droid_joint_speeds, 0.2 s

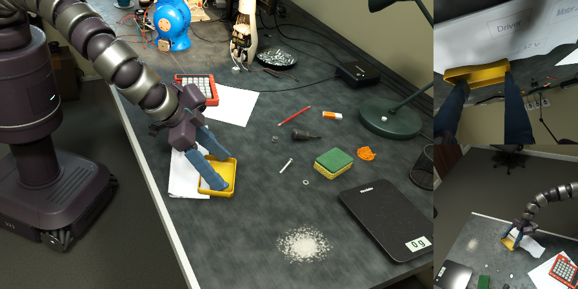R joints 20 25 2 8 41 17 -62, 865 -145 31, 60 33 -73, -36 93 12, 95. Torso joints 19. Camera 1069 -871 713, -23 73 -65, 93 36 8

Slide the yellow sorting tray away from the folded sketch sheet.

[-0.08, -0.02, -0.02, 0.03, -0.14, -0.15, 0.49, 0.16, 0.000]
